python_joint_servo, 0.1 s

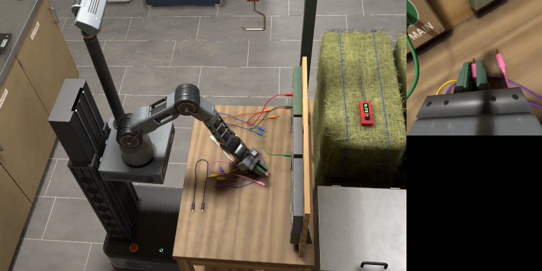R joints -8 49 111 -139 42 -15, 613 -11 22, 78 -35 -52, -41 -91 0, 12. Torso joints 524. Base. Camera 699 -1162 1812, -17 59 -79, 98 14 -10
arm.servo_j([-0.131, 0.863, 1.929, -2.420, 0.740, -0.267])
arm.gripper.move(0.012)
torso.move(0.524)
base.move(0.000, 0.000, 0.000)

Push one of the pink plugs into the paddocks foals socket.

arm.servo_j([-0.128, 0.869, 1.925, -2.415, 0.734, -0.273])
arm.gripper.move(0.007)
